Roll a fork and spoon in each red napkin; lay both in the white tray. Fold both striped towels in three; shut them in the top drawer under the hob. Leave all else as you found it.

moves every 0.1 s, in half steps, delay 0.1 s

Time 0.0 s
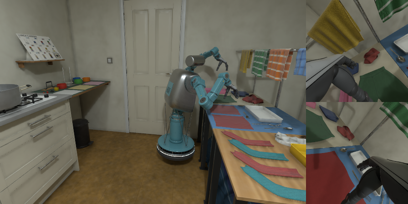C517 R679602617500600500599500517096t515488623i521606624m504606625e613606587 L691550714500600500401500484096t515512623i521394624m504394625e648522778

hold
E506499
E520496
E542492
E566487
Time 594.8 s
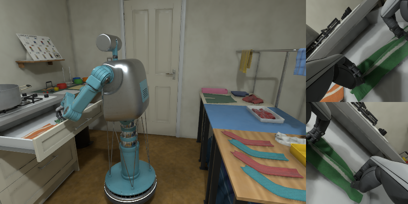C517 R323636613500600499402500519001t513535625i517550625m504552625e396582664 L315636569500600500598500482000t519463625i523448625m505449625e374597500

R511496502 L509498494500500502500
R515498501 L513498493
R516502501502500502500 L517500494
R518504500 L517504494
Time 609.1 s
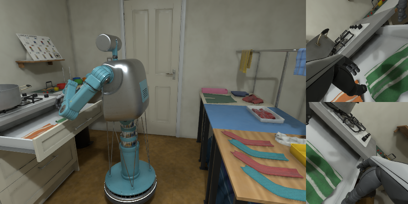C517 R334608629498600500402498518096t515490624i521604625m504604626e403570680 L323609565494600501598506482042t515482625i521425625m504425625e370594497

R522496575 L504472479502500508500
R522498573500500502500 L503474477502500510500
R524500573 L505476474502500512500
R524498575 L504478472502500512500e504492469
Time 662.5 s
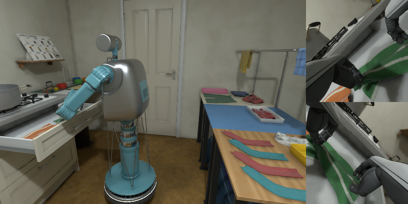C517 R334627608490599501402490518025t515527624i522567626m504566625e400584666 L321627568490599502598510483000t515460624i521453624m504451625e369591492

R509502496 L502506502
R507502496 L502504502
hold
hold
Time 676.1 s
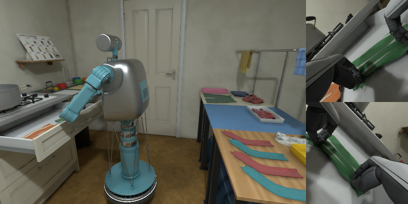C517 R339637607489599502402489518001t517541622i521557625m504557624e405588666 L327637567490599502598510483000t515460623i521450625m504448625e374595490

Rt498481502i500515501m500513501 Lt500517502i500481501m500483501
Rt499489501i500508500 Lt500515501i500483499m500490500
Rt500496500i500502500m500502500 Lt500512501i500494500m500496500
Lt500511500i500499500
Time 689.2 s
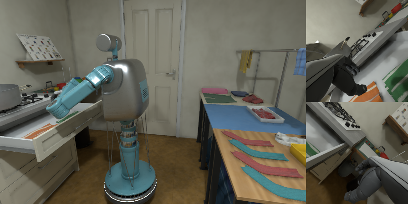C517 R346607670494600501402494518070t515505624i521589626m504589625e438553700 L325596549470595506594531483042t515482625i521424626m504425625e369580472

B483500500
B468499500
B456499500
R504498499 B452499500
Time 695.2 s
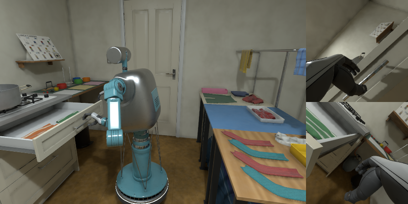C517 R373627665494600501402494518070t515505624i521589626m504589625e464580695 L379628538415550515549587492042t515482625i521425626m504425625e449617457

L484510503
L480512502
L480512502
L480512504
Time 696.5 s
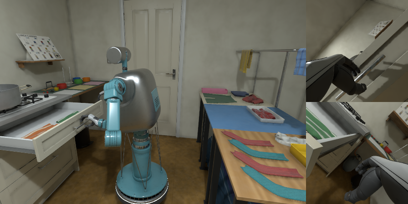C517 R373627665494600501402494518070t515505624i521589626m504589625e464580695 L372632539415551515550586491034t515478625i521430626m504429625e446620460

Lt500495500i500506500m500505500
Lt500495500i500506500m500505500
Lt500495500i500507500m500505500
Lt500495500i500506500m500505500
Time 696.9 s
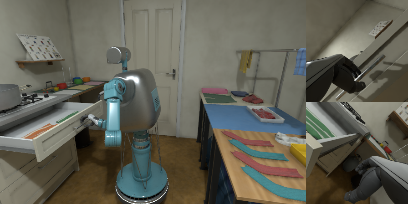C517 R373627665494600501402494518070t515505624i521589626m504589625e464580695 L372632539415551515550586491022t516473625i521436626m504435625e446620460

Lt500495500i500507500m500505500
Lt499495500i500507500m500505500
Lt499495500i500507500m500505500
Lt500495500i500502499m500505500
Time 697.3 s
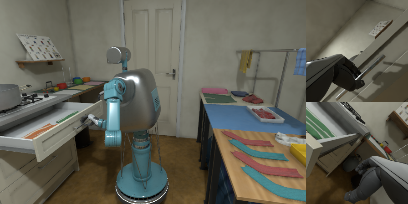C517 R373627665494600501402494518070t515505624i521589626m504589625e464580695 L372632539415550515550586491010t515467625i521443627m504441625e446620460

Lt500494500m500505500
Lt500495499i499507498m500501499
Lt501488496i499513497m500503498
Lt502481492i499518494m500506496
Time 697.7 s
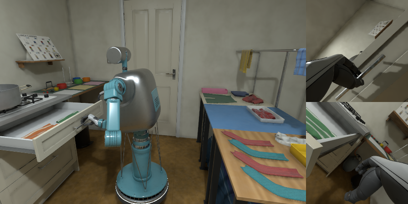C517 R373627665494600501402494518070t515505624i521589626m504589625e464580695 L372632539415551515550586491006t515464625i521444626m504443626e446620460

Lt502479491i498519492m500507496
hold
hold
hold
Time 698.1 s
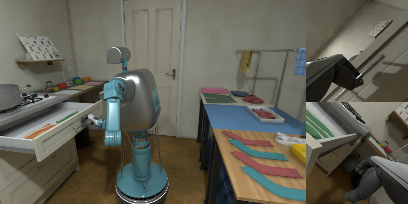C517 R373627665494600501402494518070t515505624i521589626m504589625e464580695 L372632540415551515550586491003t514463624i516446626m504444624e446620460

Lm501505498
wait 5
L491498498
L480498500
L462498504
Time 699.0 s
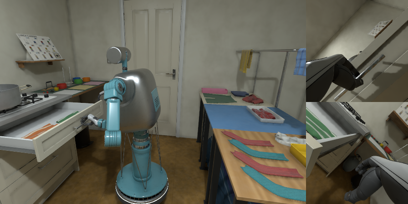C517 R373627665494600501402494518070t515505624i521589626m504589625e464580695 L371632540415551515550586490001t514463624i517448625m505446624e446620460

L446496507t501480492
L437494509t503481493i502510496
L429490511m500501500
L425490512
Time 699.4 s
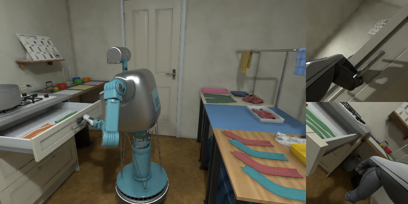C517 R373626665494600501402494518070t515505624i521589626m504589625e464580695 L361633541415551515550586490000t515463624i518453624m505450622e441622463

L425490512
L427490511e452508523
L429490511t502480493e449506521
L427490511
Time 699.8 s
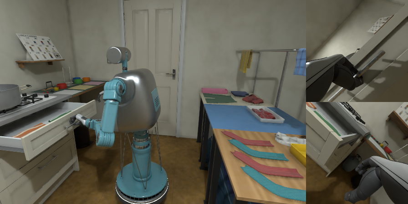C517 R373627665494600501402494518070t515505624i521589626m504589625e464580695 L346633544415551515550586490000t515463624i519453624m505450623e433625468

L427490511i500510495
L426490510
L426490510
L426490510t502487496i503506498m500498501
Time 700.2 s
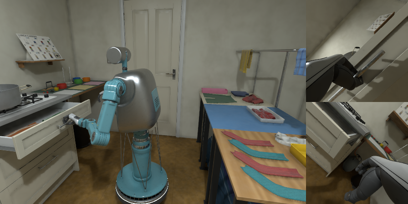C517 R373627665494600501402494518070t515505624i521589626m504589625e464580695 L332633546415551515550586490000t515462624i517453624m505450623e424626473

L426490510t501496499i503500500m499496502e451496527
L426490510t500498499i503499501m499495502e451492527
L426490510t501490497i500503499m500498501e451492529
L428492509t501481493i499509496m500501499e453490530
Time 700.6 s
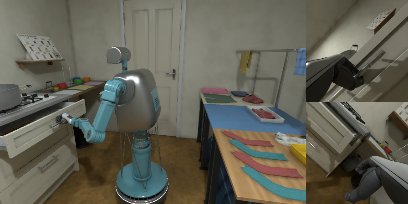C517 R373626665494600501402494518070t515505624i521589626m504589625e464580695 L318633549415550515550586490000t516464624i521451625m504449623e415626479

L426494510t502478492i499511495m500502499e454490532
L426492510i499511495e452486533
L426490508
L426490508
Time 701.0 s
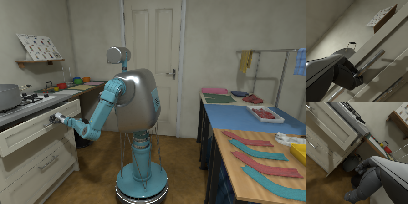C517 R373627665494600501402494518070t515505624i521589626m504589625e464580695 L304633551415551515550586490000t515462624i519453624m504451622e406624486

L428490507
L432490506
L438490507
L450490505
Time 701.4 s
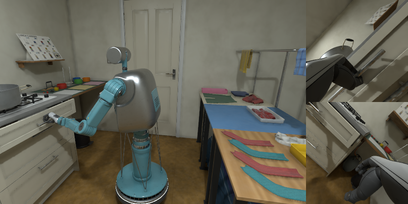C517 R373627665494600501402494518070t515505624i521589626m504589625e464580695 L290633554415551515550586490000t515462624i517453624m504451622e397620494

L464490502
L479490498
hold
hold
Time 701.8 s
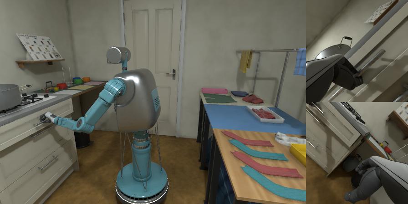C517 R373627665494600501402494518070t515505624i521589626m504589625e464580695 L285633555415551515550586490000t515462624i517453624m504451622e392617498

L487492499
L480496500
L470498502
L468500503
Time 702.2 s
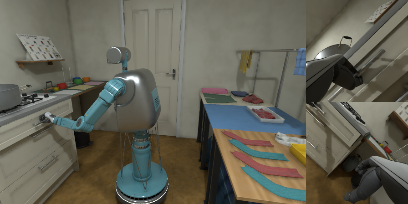C517 R373627665494600501402494518070t515505624i521589626m504589625e464580695 L283633555415550515549586491000t514462624i517453624m504451622e391616500

L468500503
L472498502
L474498501
L478498501t504480492
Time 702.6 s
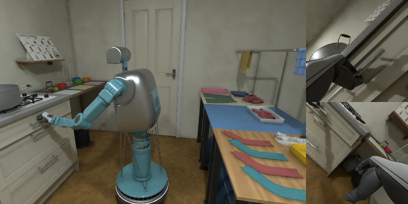C517 R373627665494600501402494518070t515505624i521589626m504589625e464580695 L278634556415550515549586491000t514461624i517453624m504451622e387613504

L482498500
L486498501
L492498502m500501500
hold
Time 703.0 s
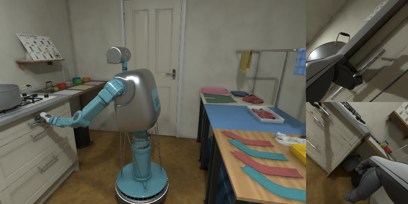C517 R373627665494600501402494518070t515505624i521589626m504589625e464580695 L274634556415550515550586491000t514460623i517451625m504451622e384610507

hold
Lt504481493
hold
L498498500i502513495
L496500501
L492500502t503484494i503512495
Lt504482493i502513495
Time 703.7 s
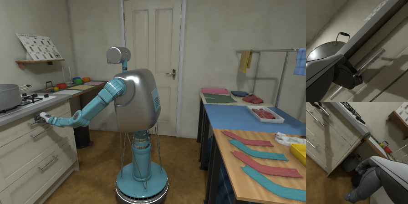C517 R373627665494600501402494518070t515505624i521589626m504589625e464580695 L274634556415550515550586491000t513460624i517451625m504451623e384609508

Lt504481492i501514494m500502500
hold
L500500500t504481492
Lt504480492
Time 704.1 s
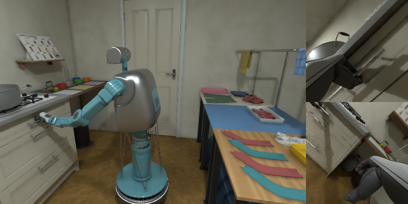C517 R373627665494600501402494518070t515505624i521589626m504589625e464580695 L273634556415550515549586491000t513460624i518452625m504451623e383609509

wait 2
Li502513494
L502500500t505481492m500501499
L508498498t504492497i502505498m500494501
L512498498502500500500t503508500i502490501m500488501
L514496497t502518501i502477502m499483502
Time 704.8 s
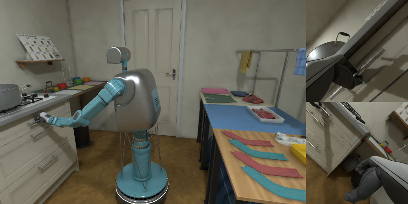C517 R373627665494600501402494518070t515505624i521589626m504589625e464580695 L274634556415550515550586491000t513460623i518451625m504449623e384609508

L514496497t502519501i501483500m500484501
L512498498t500512501i502485500m500488501
L510498498
hold
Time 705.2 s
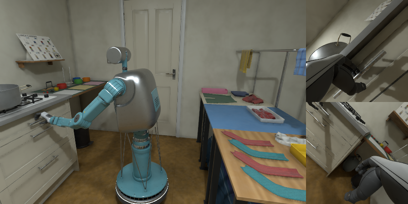C517 R373627665494600501402494518070t515505624i521589626m504589625e464580695 L276633555415550515550586491031t515477624i521432625m504431625e386612505

L504500499
hold
L502498500
L502498500
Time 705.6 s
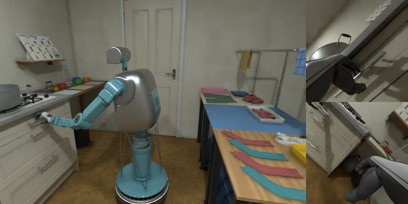C517 R373627665494600501402494518070t515505624i521589626m504589625e464580695 L277633555415550515550586491033t515478625i521429626m504429625e387613504

L502500500
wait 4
L502500500
hold
hold
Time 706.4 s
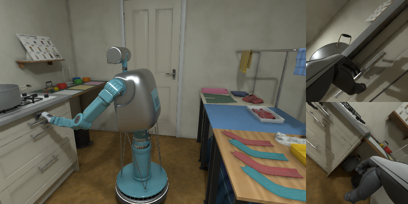C517 R373627665494600501402494518070t515505624i521589626m504589625e464580695 L278633555415550515550586491033t515478625i521429626m504429625e387613503

L512492499
L524484497t500506500i500494500m500494500
L539478492t500511500i500488500m500488500
L549474490t500516500i500484500m500484500
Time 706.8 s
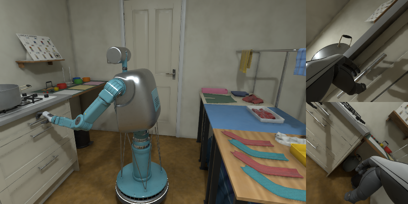C517 R373627665494600501402494518070t515505624i521589626m504589625e464580695 L280631555415550515550586491035t515478625i521428626m504428625e389615501

L560472485t500518500i500482500m500482500
L567472480t500519500i500482500m500482500
L570476473t500518499i500483499m500482500e543516442
L569482471t500514498i500488498m500486500e540510440
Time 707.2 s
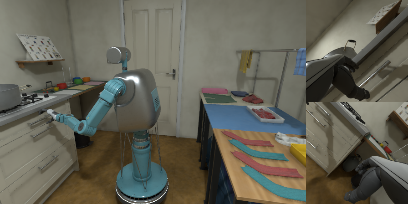C517 R373627665494600501402494518070t515505624i521589626m504589625e464580695 L293625552415551515550586491076t515499625i521407626m504407625e398621491

L571490469i500493498e543508444
L570496465e548506445
L567498461e550502444
L565500460e550496444
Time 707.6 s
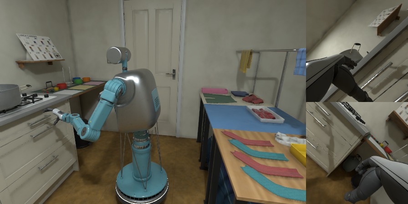C517 R373627665494600501402494518070t515505624i521589626m504589625e464580695 L308623545415551515550586491096t515512623i522394624m504394625e408622479

L564500456e550492444
L561500452e549486443
L556500453e544484448
L547500459e539480453
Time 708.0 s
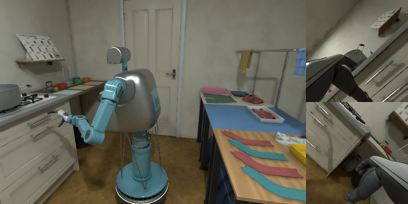C517 R373627665494600501402494518070t515505624i521589626m504589625e464580695 L322623535415551515550586491096t515512623i522394624m504394625e418621466

L536500468
L526500476
L514502487
hold
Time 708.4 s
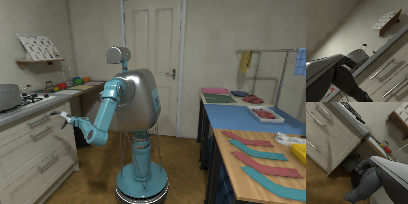C517 R373627665494600501402494518070t515505624i521589626m504589625e464580695 L330623528415550516550586491096t515512623i522394624m504394625e425617458

L500500500
hold
hold
hold
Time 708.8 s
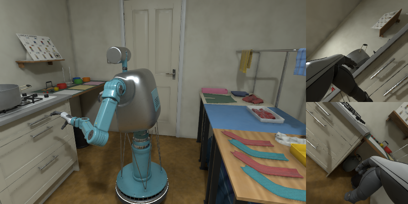C517 R373627665494600501402494518070t515505624i521589626m504589625e464580695 L330623527415550515550586491096t515512623i522394624m504394625e426617458

hold
hold
hold
hold
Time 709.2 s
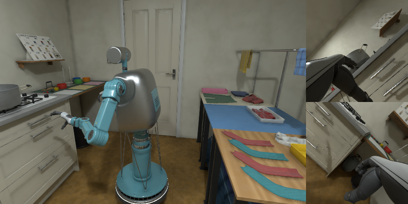C517 R373627665494600501402494518070t515505624i521589626m504589625e464580695 L330623527415550515550586491096t515512623i522394624m504394625e426617458

done
